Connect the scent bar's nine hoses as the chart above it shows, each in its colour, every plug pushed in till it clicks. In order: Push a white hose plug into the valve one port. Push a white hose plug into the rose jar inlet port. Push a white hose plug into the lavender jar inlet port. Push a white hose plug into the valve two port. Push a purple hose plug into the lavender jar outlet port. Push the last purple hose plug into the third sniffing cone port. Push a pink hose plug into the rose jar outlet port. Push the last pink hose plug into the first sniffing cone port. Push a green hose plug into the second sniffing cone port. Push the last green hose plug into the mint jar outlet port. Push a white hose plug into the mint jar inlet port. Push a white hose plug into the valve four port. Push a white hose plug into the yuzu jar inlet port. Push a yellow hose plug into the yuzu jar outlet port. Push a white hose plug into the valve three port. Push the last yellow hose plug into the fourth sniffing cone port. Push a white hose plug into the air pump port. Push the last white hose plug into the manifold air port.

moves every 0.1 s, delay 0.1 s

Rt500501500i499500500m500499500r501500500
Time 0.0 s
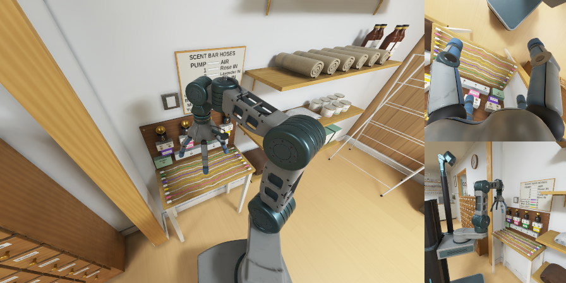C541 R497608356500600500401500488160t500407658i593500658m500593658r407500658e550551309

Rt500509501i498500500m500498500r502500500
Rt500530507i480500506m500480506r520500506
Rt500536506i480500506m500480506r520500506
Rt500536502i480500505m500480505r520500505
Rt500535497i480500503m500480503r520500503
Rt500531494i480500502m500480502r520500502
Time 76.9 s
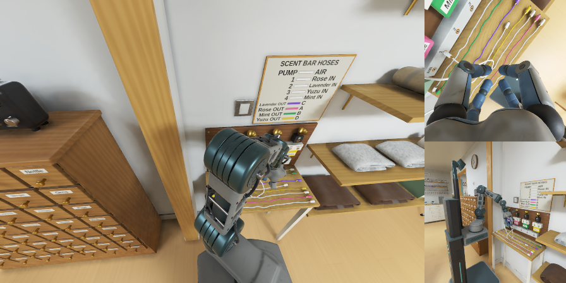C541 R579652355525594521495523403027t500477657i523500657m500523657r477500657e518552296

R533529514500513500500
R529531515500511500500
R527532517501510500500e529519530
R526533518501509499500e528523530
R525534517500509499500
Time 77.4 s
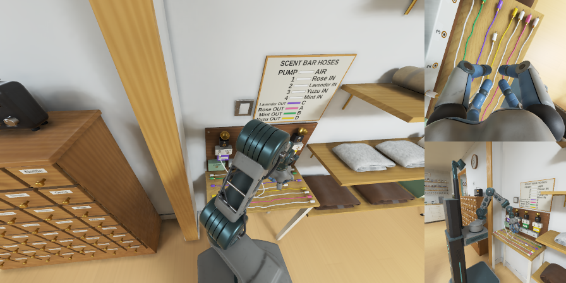C541 R596668362529595515473523406027t500477657i523500657m500523657r477500657e536558314

R525534518500509500500
R526534518500509500500
R524531517501508499500
R521527515501507499500
R516521511500505500500
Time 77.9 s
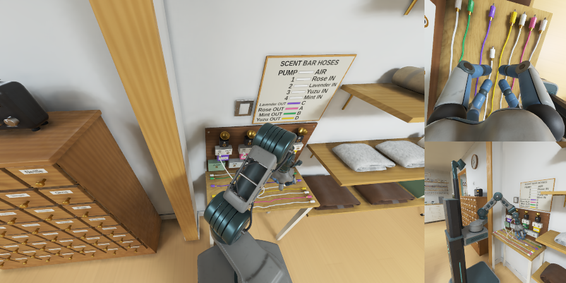C541 R609686371531595509458522412027t500477657i523500657m500523657r477500657e551571330

R510514508500503500500
R505507505501502499500
R502503502
hold
R500500500
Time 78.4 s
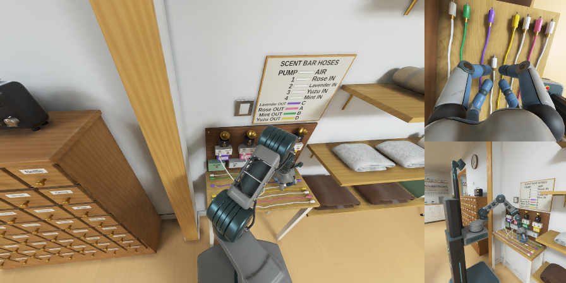C541 R613691373531595508454523414027t500477657i523500657m500523657r477500657e557577335

hold
hold
R501501501500501501500
R502503501499501502500
R503506502499502504500
R504508503499503506500
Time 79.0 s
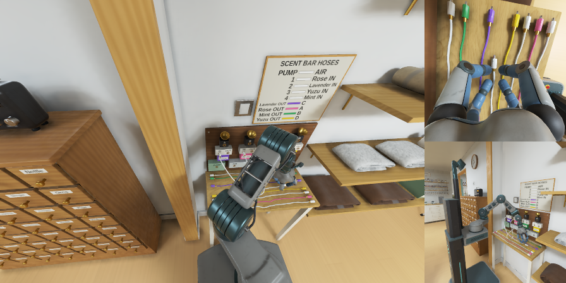C541 R614692374530595507452521415027t500477657i523500657m500523657r477500657e557577336

R505510503499503506500
R506510502499502506500
R504509502499501505500
R502507501499500504500
R501505500
